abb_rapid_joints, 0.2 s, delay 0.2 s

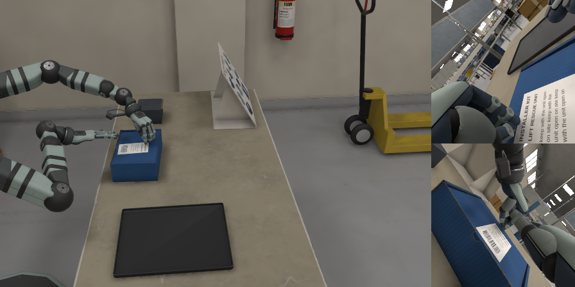R joints 55 25 107 129 -2 103 -107, 471 -19 101, 41 1 -91, 91 0 41, 24, tips 47 87 62, 22 120 82, 4 128 87, -15 122 82. L joints 100 14 54 56 1 -33 -78, 655 -19 96, 12 -31 -94, -35 87 -33, 0, tips 12 -39 101, 20 -42 105, 4 -41 105, -10 -42 102. Torso joints 717. Base. Camera 338 -1550 975, 32 80 -50, 93 -37 -1
T_ROB_R: MoveAbsJ [54.7,25.5,106.7,129.4,-2.4,102.7,-106.9], vmax, fine, tool0;
T_ROB_R: g_MoveTo 24.5;
T_ROB_R: Set_thumb [47.0,87.3,62.5];
T_ROB_R: Set_index [22.3,120.4,82.0];
T_ROB_R: Set_middle [3.6,128.3,86.8];
T_ROB_R: Set_ring [-15.0,121.7,81.6];
T_ROB_L: MoveAbsJ [100.4,13.6,54.0,56.1,1.1,-32.7,-77.8], vmax, fine, tool0;
T_ROB_L: g_MoveTo 0.0;
T_ROB_L: Set_thumb [11.9,-39.0,100.6];
T_ROB_L: Set_index [20.5,-42.3,105.4];
T_ROB_L: Set_middle [3.6,-40.8,105.0];
T_ROB_L: Set_ring [-10.4,-42.3,102.2];
Set_torso [716.9];
Set_base [0.0,0.0,0.0];

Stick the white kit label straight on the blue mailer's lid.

T_ROB_R: MoveAbsJ [43.0,24.4,113.8,124.5,-8.7,93.9,-121.9], vmax, fine, tool0;
T_ROB_R: g_MoveTo 25.1;
T_ROB_R: Set_thumb [48.1,87.1,62.6];
T_ROB_R: Set_index [22.3,122.4,79.9];
T_ROB_R: Set_middle [3.6,129.6,84.5];
T_ROB_R: Set_ring [-15.2,121.2,81.9];
T_ROB_L: MoveAbsJ [100.7,20.9,51.1,54.8,-2.3,-40.0,-80.0], vmax, fine, tool0;
T_ROB_L: Set_thumb [8.1,-37.1,101.1];
T_ROB_L: Set_index [20.0,-41.0,104.9];
T_ROB_L: Set_middle [3.7,-40.2,104.8];
T_ROB_L: Set_ring [-10.4,-42.7,102.2];
